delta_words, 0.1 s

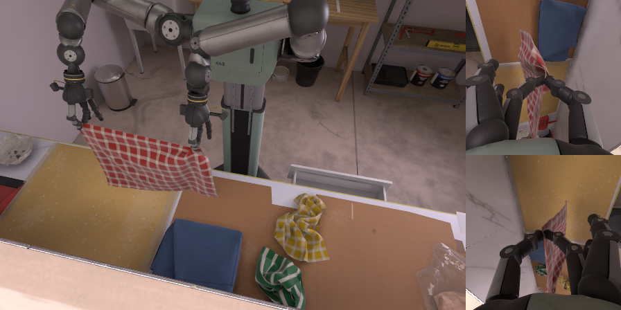R -521 733 693, -11 90 -43, 19 44 88, 0, tips 0 -8 145, 23 77 145, 0 7 148, -23 84 143. L -115 730 600, -8 93 -36, -20 -37 -91, 0, tips 0 11 143, 23 -78 145, 0 -2 146, -23 -78 145. Base. Camera 1979, 0 79 61, 100 -1 0

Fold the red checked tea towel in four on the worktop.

R left 1 up 5 away 4 tipaway 0 open 1t500525485i500500500m500461474r500505496 L up 5 away 4 tipnear 1t500481489i500499500m500531477r500500500 B500500500
